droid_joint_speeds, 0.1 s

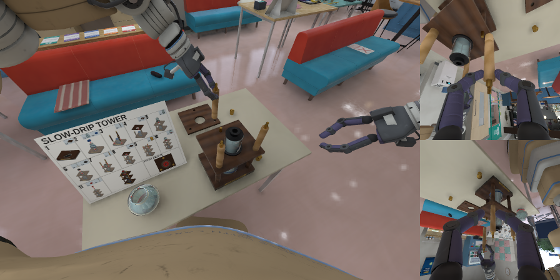R joints 129 76 -118 119 -60 27 -19, 358 -305 300, 18 55 -82, -95 32 0, 19, tips 0 -18 146, 0 18 147. L joints 111 14 -99 70 -57 32 -14, 490 17 347, 5 -56 -82, 100 9 1, 15, tips 0 15 145, 0 -17 146. Torso joints 495. Base. Head 4 54. Camera 95 3 634, 58 4 -81, 7 -100 0

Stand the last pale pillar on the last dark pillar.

[0.00, -0.01, 0.00, 0.00, 0.00, 0.00, 0.01, 0.85, 0.000, 0.000, 0.000, 0.000, 0.000, 0.000, -0.12, -0.11, 0.05, 0.07, 0.05, -0.09, 0.03, 1.00, 0.000, 0.000, 0.000, 0.000, 0.000, 0.000, 0.000, 0.000, 0.000, 0.00, 0.00, 0.00]
